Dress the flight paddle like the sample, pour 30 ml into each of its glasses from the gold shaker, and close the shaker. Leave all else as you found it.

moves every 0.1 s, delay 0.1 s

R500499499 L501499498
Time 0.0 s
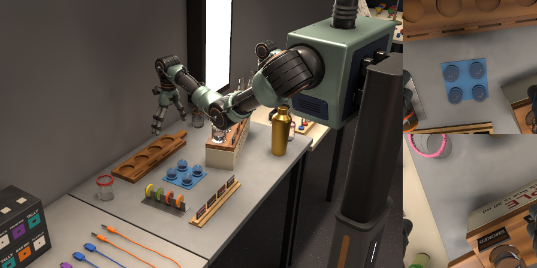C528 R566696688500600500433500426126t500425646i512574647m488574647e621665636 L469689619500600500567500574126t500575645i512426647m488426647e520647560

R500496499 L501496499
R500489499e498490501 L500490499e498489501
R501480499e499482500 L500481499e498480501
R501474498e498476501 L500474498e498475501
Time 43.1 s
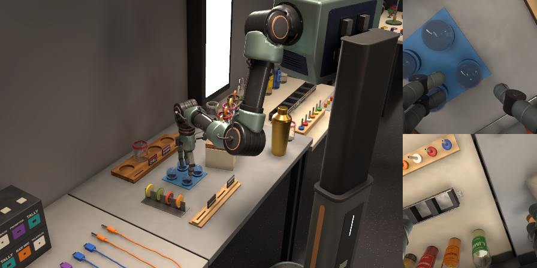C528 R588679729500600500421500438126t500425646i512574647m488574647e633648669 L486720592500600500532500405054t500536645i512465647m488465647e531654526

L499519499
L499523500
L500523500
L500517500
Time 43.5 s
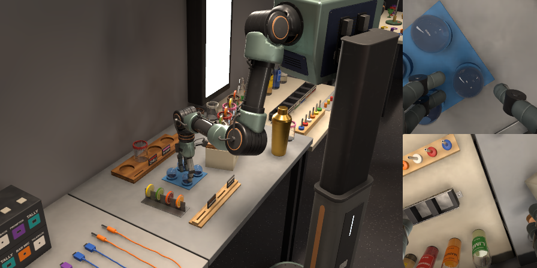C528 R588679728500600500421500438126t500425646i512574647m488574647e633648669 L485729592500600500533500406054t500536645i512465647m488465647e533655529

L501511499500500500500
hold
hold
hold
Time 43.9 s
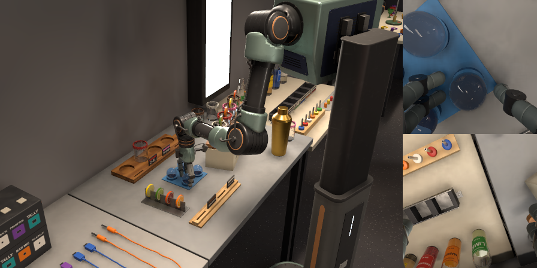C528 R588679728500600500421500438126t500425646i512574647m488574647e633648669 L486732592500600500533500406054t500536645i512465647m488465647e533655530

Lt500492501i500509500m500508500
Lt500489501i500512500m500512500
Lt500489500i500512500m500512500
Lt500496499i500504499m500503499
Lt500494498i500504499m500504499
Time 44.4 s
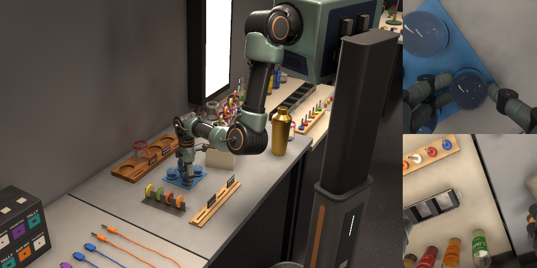C528 R588679729500600500421500438126t500425646i512574647m488574647e633648669 L486732592500600500533500406036t500527646i512474647m488474647e533655530

hold
Lt500493498i500506499m500505499
hold
hold
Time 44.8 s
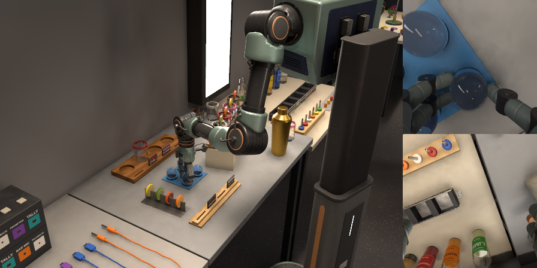C528 R588679728500600500421500438126t500425646i512574647m488574647e633648669 L486732591500600500533500406035t500527645i512474647m488474646e533655530

L500491500m500505499
L499481501
L492473505500498500500
L483469512500496500500
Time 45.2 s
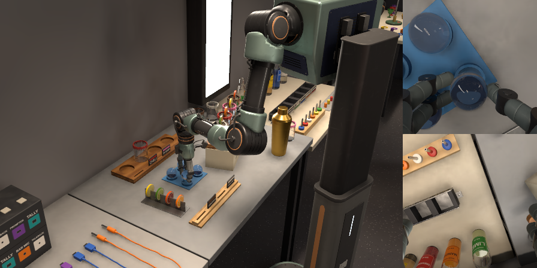C528 R588679728500600500421500438126t500425646i512574647m488574647e633648669 L484726592500600500534500406035t500527645i512474647m488474646e531655529

L471471522500494500500
L462478529500492499500
L458481533500491499500
L457480534500491500500
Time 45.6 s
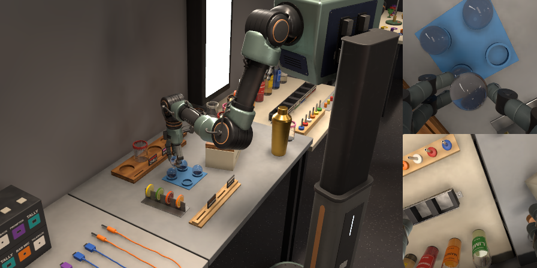C528 R588679728500600500421500438126t500425646i512574647m488574647e633648669 L470716604501600500543500410035t500527645i512474647m488474646e519654541

L459480533500491501500
L459481533500491501500
L460483532500492501500
L459485533501493501500
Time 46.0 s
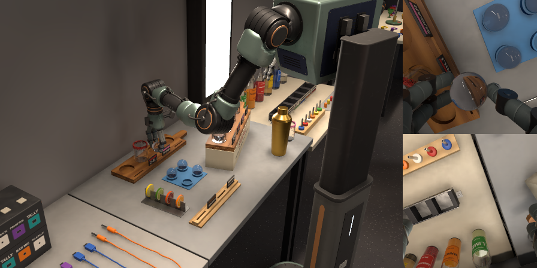C528 R588679728500600500421500438126t500425646i512574647m488574647e634648669 L454710616501600500553499415035t500527645i512474647m488474646e510651555

L464489529500494501500
L471492524500494500500
L480495517500496500500
L487496510500498501500
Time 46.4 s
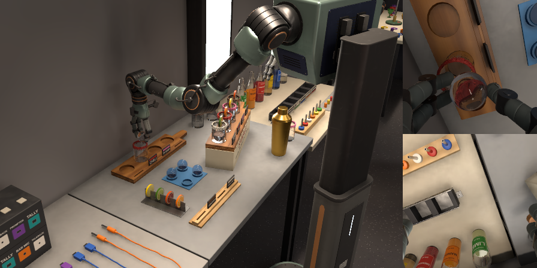C528 R588679729500600500421500438126t500425646i512574647m488574647e634648669 L439706628501600500561499421035t500527645i512474647m488474646e499642573

L495498503
hold
hold
hold
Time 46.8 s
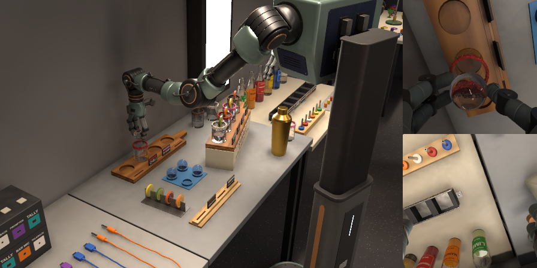C528 R588679728500600500421500438126t500425646i512574647m488574647e634648669 L437705629500600500561500421035t500527645i512474647m488474646e497639577

L501508499
L501517499
L502518498
L502512499
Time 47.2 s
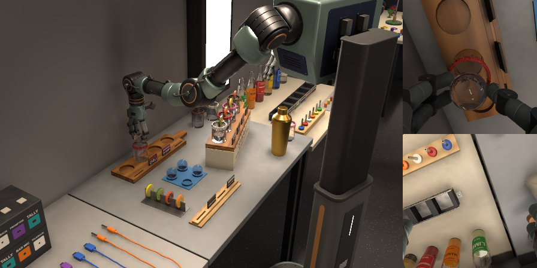C528 R588679729500600500421500438126t500425646i512574647m488574647e634648669 L437710629500600500561500421035t500527645i512474647m488474646e497639578

L502506499
L501501499
hold
hold
Lt500497499i500503499m500503499
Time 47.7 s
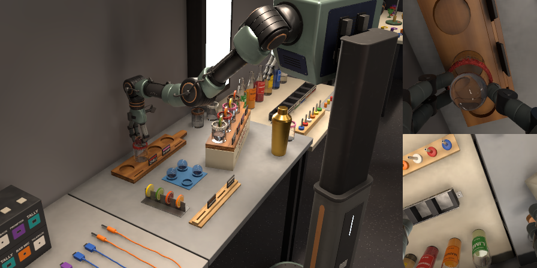C528 R588679728500600500421500438126t500425646i512574647m488574647e634648669 L437713629500600500561500421035t500527645i512474647m488474646e497638579

Lt500499500i500501500m500501500
Lt500501500i500498500m500498500
Lt500503500i500497500m500497500
Lt500504500i500496500m500496500
Lt500504500i500495500m500496500
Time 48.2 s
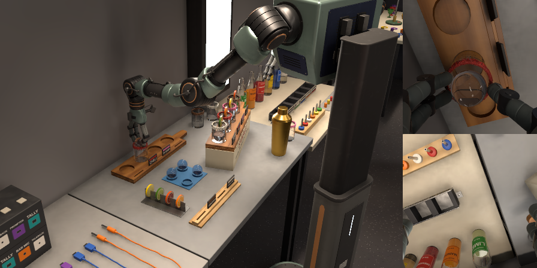C528 R588679728500600500421500438126t500425646i512574647m488574647e634648669 L437713629500600500561500421041t500530645i512471647m488471647e497638579

Lt500503500
Lm500498500
hold
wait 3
L503489496500499500500t500492500i500509500m500508500
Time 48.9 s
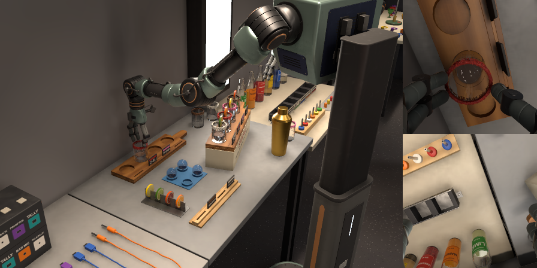C528 R588679728500600500421500438126t500425646i512574647m488574647e634648669 L437713629500600500561500421047t500533645i512468647m488468647e497638579

L506481491500498501500t500488500i500513500m500512500
L513484477499497502500t500488500i500513500m500512500
L521494463498495503500t500497499i500503499m500503499
L527500455498494504500t500497500i500504500m500503500
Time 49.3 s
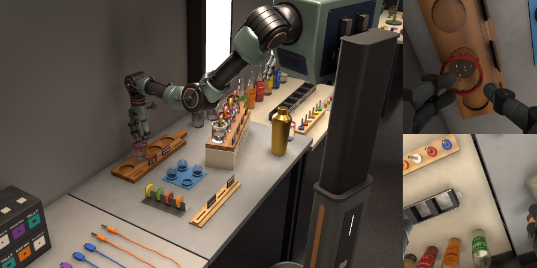C528 R588679729500600500421500438126t500425646i512574647m488574647e634648669 L439708625499600499563500423027t500522646i512478647m488478647e500643572

L528503453498493504500t500498499i500503499
L528504453497493503500t500494499i500506499m500505500
L526504455497493503500t500499500i500501500m500501500
L527505454497493504500t500497499i500503499m500503499
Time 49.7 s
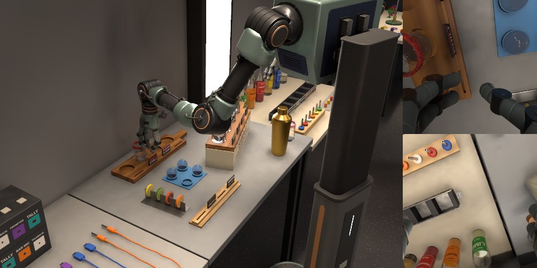C528 R588679728500600500421500438126t500425646i512574647m488574647e634648669 L452709604493600495571502430018t500518645i512483646m488482646e510651544

L528505453497493504500t500501501i500498500m500499500
L528504453497494504500
L527504453498494503500t500502501i500498501m500499501
L528504453497493503500
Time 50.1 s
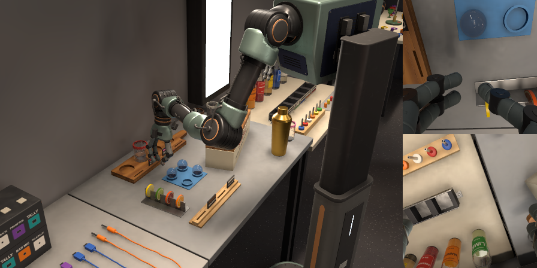C528 R588679728500600500421500438126t500425646i512574647m488574647e634648669 L463711585487599490577504437019t500519645i512482646m488482646e516647522

L528504453497493504500
L526504455497494504500
L526504456497494503500
L523503462498494503500
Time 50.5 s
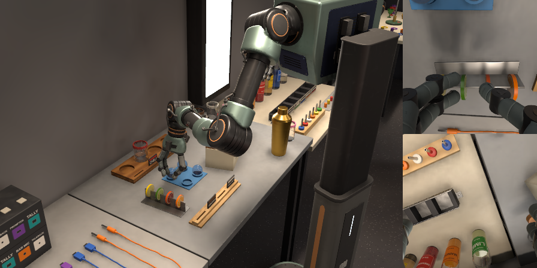C528 R588679728500600500421500438126t500425646i512574647m488574647e633648669 L474713565483597485583506444020t500519645i512482647m488482647e519637503

L518502471499495503500
L512502479499497502500
L507501487
L504500494499499500500
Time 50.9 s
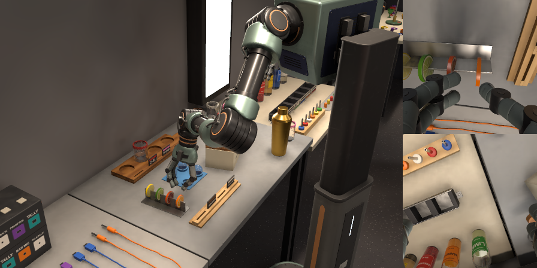C528 R588679728500600500421500438126t500425646i512574647m488574647e633648669 L481714555481596482586508449020t500519645i512482647m488482647e520630496

L502499498
L501499499
hold
L501501499
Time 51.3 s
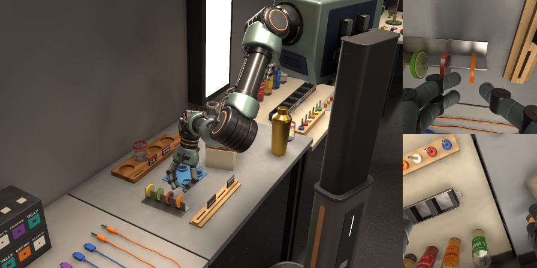C528 R588679728500600500421500438126t500425646i512574647m488574647e633648669 L481714553481596481586507450020t500519645i512482647m488482647e520629495

L501507498
L500515497
L500519498
L501518499500501500500
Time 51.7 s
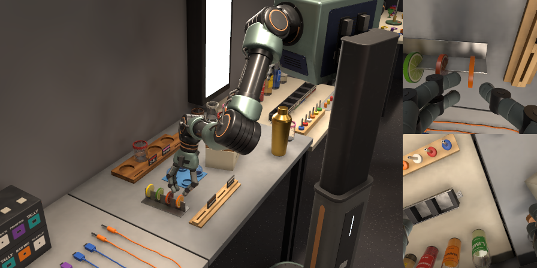C528 R588679728500600500421500438126t500425646i512574647m488574647e633648669 L481720552481596481586507450020t500519645i512482647m488482647e524633497

L502513500
L501509500
hold
hold
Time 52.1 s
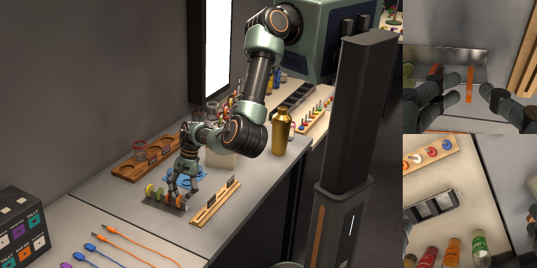C528 R588679728500600500421500438126t500425646i512574647m488574647e633648669 L481724553481596481586507449020t500519645i512482647m488482647e528637500

hold
Lt500496501i500505500m500505500
Lt500496501m500506500
Lt500495500i500506500m500506500
Lt500494500i500506500m500506500
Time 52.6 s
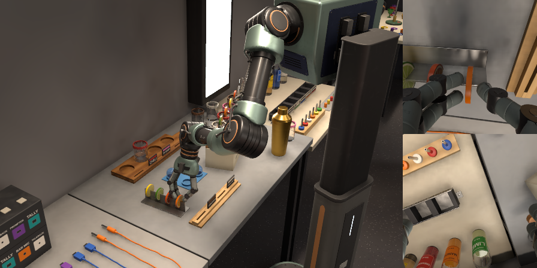C528 R588679728500600500421500438126t500425646i512574647m488574647e633648669 L481724553481596481586507449013t500516646i512486647m488486647e528637500

Lt500494500i500506500m500506500
Lt500494500i500506500m500506500
Lt500499499i500506499m500506499
Lt500497498i500503498m500503498
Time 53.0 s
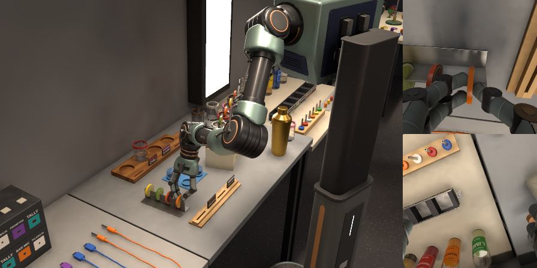C528 R588679728500600500421500438126t500425646i512574647m488574647e633648669 L481724553481596481586507449003t500511646i512491648m488491648e528637500

Lt500493496i500504497m500505497
L501500499t500491497
hold
Lt500493497i500505498
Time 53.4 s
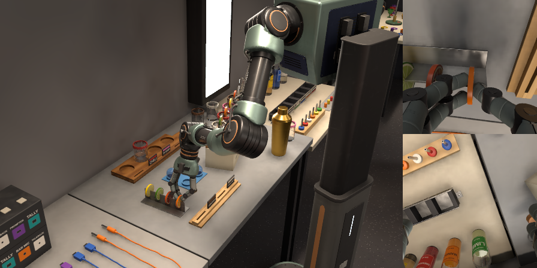C528 R588679728500600500421500438126t500425646i512574647m488574647e633648669 L481724553481596481586507449001t500510645i512491646m488492647e528637499

hold
hold
L500491500
L500482500
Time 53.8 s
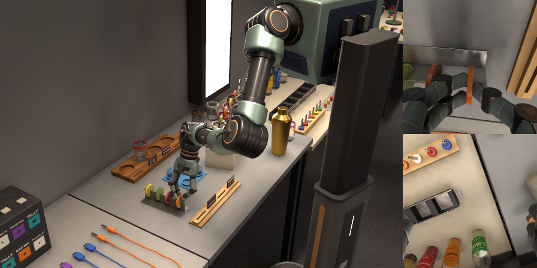C528 R588679728500600500421500438126t500425646i512574647m488574647e633648669 L481723553481596481586507449001t500510645i512491646m488491647e527636499

L500475501
L498472505
L492472521
L486475537
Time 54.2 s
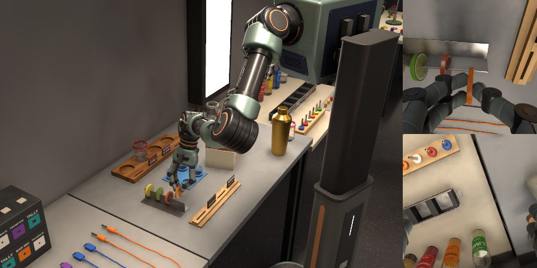C528 R588679728500600500421500438126t500425646i512574647m488574647e633648669 L480713556481596481586507449001t500510645i512491646m488491647e519631497

L482479548
L481484550500501500500
L480487551
L478489551
